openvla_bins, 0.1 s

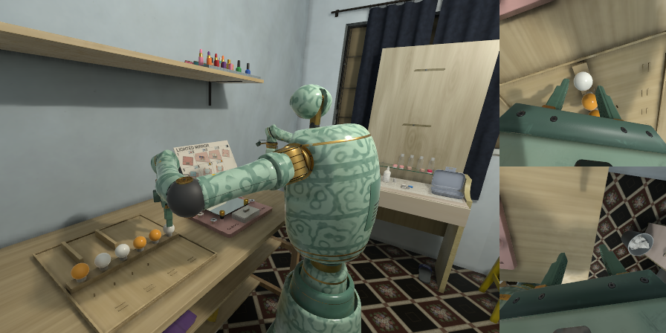R 120 7 1380, -5 96 26, 25 -24 94, 62. L -293 190 836, -4 97 26, 43 25 -87, 50. Base. Camera 500, 5 -97 -26

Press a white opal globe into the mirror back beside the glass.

128 128 128 128 128 128 143 128 135 130 128 128 128 117 128 128 128
